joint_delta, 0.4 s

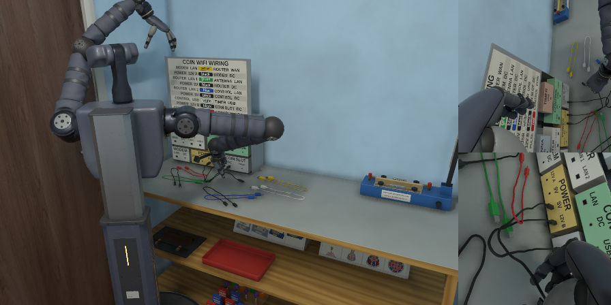R joints 3 84 -42 137 11 -56 53, 377 -343 847, 11 -32 -94, 95 31 0, 15, tips 15 26 124, 15 68 125, 7 44 74, -10 41 66, -21 39 59. L joints 143 -3 -85 43 -47 96 156, 423 -93 1450, 15 16 -97, -13 98 15, 96, tips 15 12 123, 21 -106 124, 4 -106 125, -13 -107 122, -28 -104 102. Torso joints 702. Base. Camera -1350 -373 1599, 94 -1 -35, -2 -100 -3

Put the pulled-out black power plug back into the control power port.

R509511508517522489496499t500499500i500500499m500500500r500500500l500500500 L500501500501500500500500t500500500i500500500m500500500 B500500500
